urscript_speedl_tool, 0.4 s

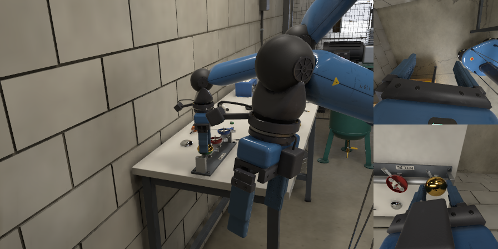R 36 437 1066, 0 100 0, -20 0 -98, 54. L 89 295 445, -15 99 -1, 66 11 74, 94. Base. Camera 524, -2 32 95, 100 6 0

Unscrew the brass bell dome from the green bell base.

speedl(in_tool([0.001, -0.001, -0.002, 0.00, 0.00, 0.08]), a=5) # right
rq_move(77) # right
speedl(in_tool([0.000, 0.000, 0.000, 0.00, 0.00, 0.00]), a=5) # left
rq_move(0) # left
set_base([0.000, 0.000, 0.000])
